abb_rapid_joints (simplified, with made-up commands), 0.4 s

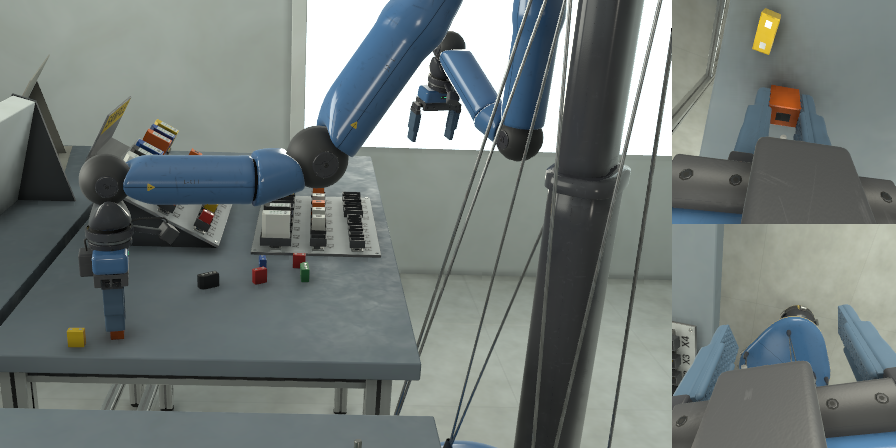R joints 31 -5 130 0 -113 4, 364 -384 143, 17 -10 -98, -57 -82 -2, 94. L joints 50 27 66 0 -93 -4, 416 609 25, 0 0 -100, 71 -70 0, 26. Torso joints 766. Base. Camera -440 1363 588, 49 -80 -34, -85 -53 4
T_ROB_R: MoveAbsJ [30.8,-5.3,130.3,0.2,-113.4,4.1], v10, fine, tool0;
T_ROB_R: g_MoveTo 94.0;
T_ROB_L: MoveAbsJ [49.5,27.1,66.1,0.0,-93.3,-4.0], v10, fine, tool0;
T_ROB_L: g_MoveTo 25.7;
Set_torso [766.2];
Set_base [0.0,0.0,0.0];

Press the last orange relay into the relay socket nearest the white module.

T_ROB_R: MoveAbsJ [30.9,-5.3,130.3,0.2,-113.4,3.9], v10, fine, tool0;
T_ROB_L: MoveAbsJ [46.1,18.3,83.9,0.0,-102.2,8.0], v200, fine, tool0;
T_ROB_L: g_MoveTo 0.0;
Set_base [0.1,-0.1,0.0];
